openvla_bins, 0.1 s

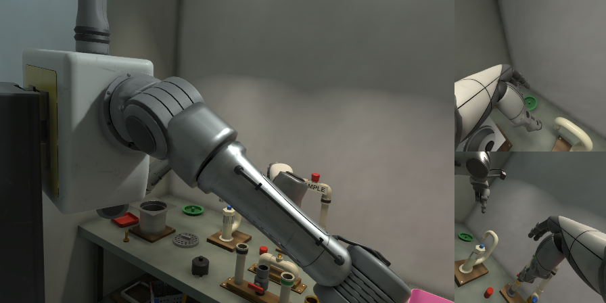R 134 116 1039, -3 57 82, 12 -82 57, 85, tips 11 1 134, 26 101 135, 6 103 135, -11 43 72. L -89 39 1333, 38 81 43, 39 28 -88, 56, tips 11 -1 134, 17 -100 136, 6 -47 80, -11 -44 71. Base. Camera 633, 9 -97 -23

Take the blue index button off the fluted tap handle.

128 128 128 128 128 128 165 128 131 128 128 125 128 128 125 128 128 128 128 133 133 125 127 138 136 105 128 125 125 128 131 125 128 128 128 128 128 128 128 128 128
